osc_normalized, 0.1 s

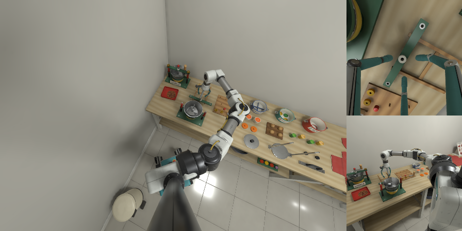R 573 -509 885, 0 1 -100, 70 -71 -1, 64, tips 0 -38 200, 33 19 200, -33 19 199. Camera 49 -31 1892, 38 -12 -92, -32 -95 0

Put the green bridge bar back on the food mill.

[-0.005, -0.001, -0.034, 0.000, 0.000, 0.000, 0.27, 0.000, 0.000, 0.000, 0.000, 0.000, 0.000, 0.000, 0.000, 0.000]
